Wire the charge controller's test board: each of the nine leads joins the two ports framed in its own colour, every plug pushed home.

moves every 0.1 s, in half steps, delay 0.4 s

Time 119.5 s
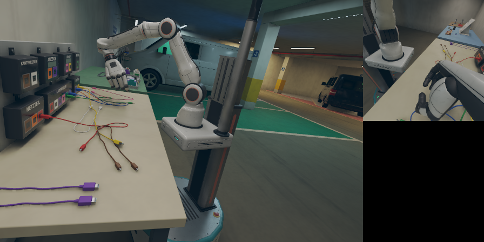C518 R428568537540589522537506407010t524544654i525589657m509562605r486557594l470555585e478474525

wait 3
B499496500
B495484500
R501500501 B491469500
B489458500
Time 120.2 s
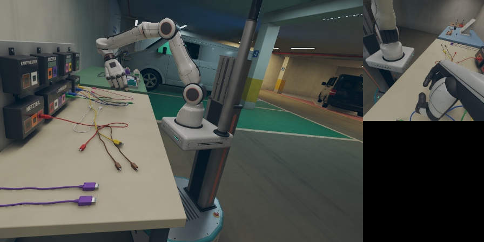C518 R428568537541588522537506407010t524544654i525589657m509562605r486557594l470555585e478474525

B488454500
B489460501
B492471501
B497487500
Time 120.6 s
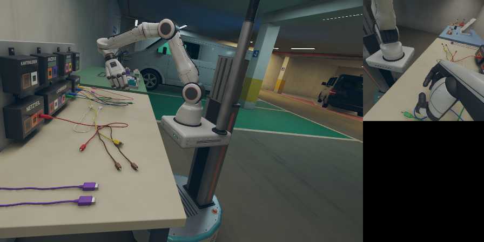C518 R426568546541588523538507408010t524544654i525589657m509562605r486557594l470555585e476474532

hold
hold
hold
hold
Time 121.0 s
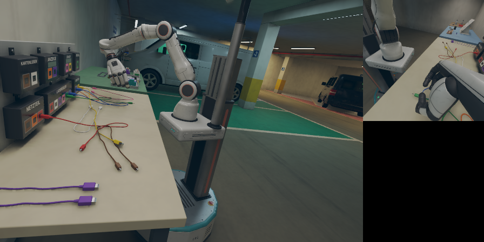C518 R422568563541589522537506407010t524544654i525589657m509562605r486557594l470555585e472474550

hold
hold
hold
R501524501498500496500
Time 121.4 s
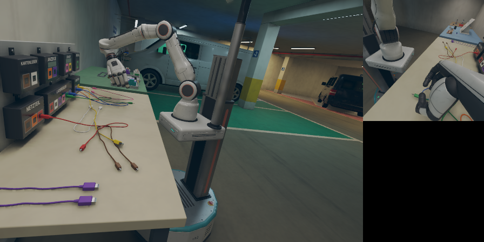C518 R422568561541589522537506408010t524544654i525589657m509562605r486557594l470555585e472474550

R500548503497500489500
R500556503497500486500
R500546503498500490500
R501528501498500496500
R503512500499500499500
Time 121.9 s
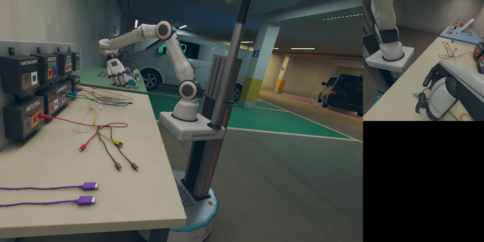C518 R422571562543588522538504407010t524544654i525589657m509562605r486557594l470555585e468477551

R501502499
hold
hold
hold
